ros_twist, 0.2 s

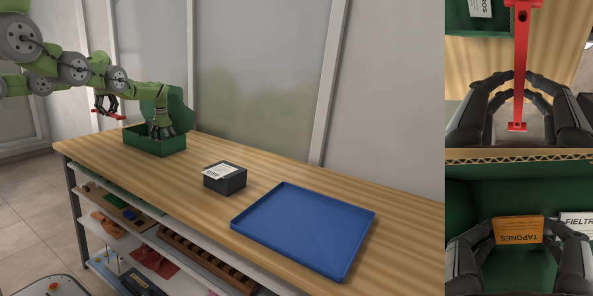R 681 -51 29, 3 0 -100, 1 100 0, 79, tips 18 -49 147, 18 46 147, -18 47 147, -18 -48 147. L 576 237 150, 0 0 -100, -100 0 0, 13, tips 19 15 146, 18 -14 146, -18 -14 146, -18 15 146. Base. Camera -180 -1052 508, 75 56 -36, 61 -79 3

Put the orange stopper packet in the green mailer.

right_twist: {linear: {x: 0.000, y: 0.000, z: 0.000}, angular: {x: 0.00, y: 0.00, z: 0.00}}
right_gripper: {position: 0.064}
right_thumb: {thumb_x: 0.000, thumb_y: -0.021, thumb_z: 0.001}
right_index: {index_x: 0.000, index_y: 0.033, index_z: 0.004}
right_middle: {middle_x: 0.000, middle_y: 0.036, middle_z: 0.002}
right_ring: {ring_x: 0.000, ring_y: -0.036, ring_z: 0.002}
left_twist: {linear: {x: 0.000, y: 0.000, z: 0.000}, angular: {x: 0.00, y: 0.00, z: 0.00}}
left_gripper: {position: 0.000}
left_thumb: {thumb_x: 0.000, thumb_y: 0.000, thumb_z: 0.000}
left_index: {index_x: 0.000, index_y: 0.000, index_z: 0.000}
left_middle: {middle_x: 0.000, middle_y: 0.000, middle_z: 0.000}
left_ring: {ring_x: 0.000, ring_y: 0.000, ring_z: 0.000}
cmd_vel: {linear: {x: 0.000, y: 0.000}, angular: {z: 0.00}}
